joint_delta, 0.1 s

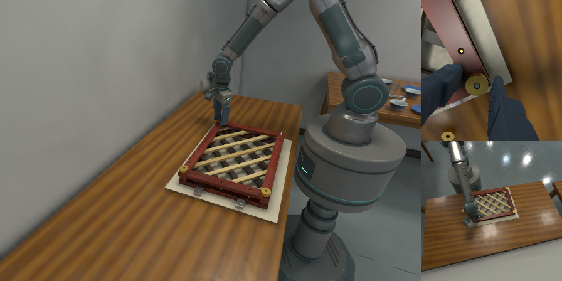R joints 20 32 112 -7 33 139, 517 -190 74, 4 -8 -100, 45 -89 9, 41. Torso joints 202. Base. Camera 585 742 576, -3 -83 -56, -100 3 2

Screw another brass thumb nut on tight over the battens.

R504497505548481182500 B500500500
